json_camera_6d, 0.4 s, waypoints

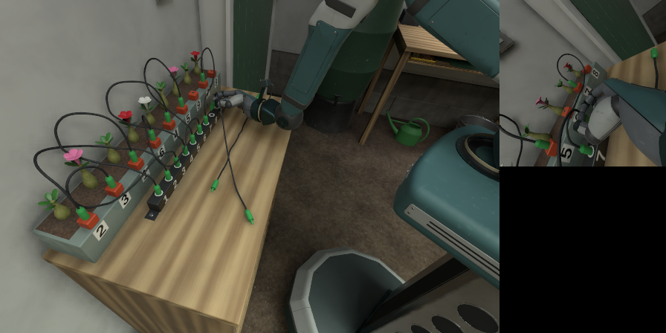R -113 -195 735, -100 5 -6, -8 -53 85, 0, tips 18 39 107, 20 50 107, 6 45 63. Base. Camera 1335, 6 -69 -72
{"arm": {"position": [-0.113, -0.195, 0.735], "rotation": [-0.012, -0.849, -0.528, -0.079, -0.525, 0.847], "gripper": 0.000, "thumb": [0.018, 0.039, 0.107], "index": [0.020, 0.050, 0.107], "middle": [0.006, 0.045, 0.063]}, "base": [0.000, 0.000, 0.000]}

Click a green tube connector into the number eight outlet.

{"arm": {"position": [-0.118, -0.193, 0.735], "rotation": [-0.151, -0.842, -0.518, -0.067, -0.514, 0.855], "gripper": 0.000, "thumb": [0.018, 0.046, 0.102], "index": [0.021, 0.043, 0.103], "middle": [0.006, 0.044, 0.063]}, "base": [0.000, 0.000, 0.000]}
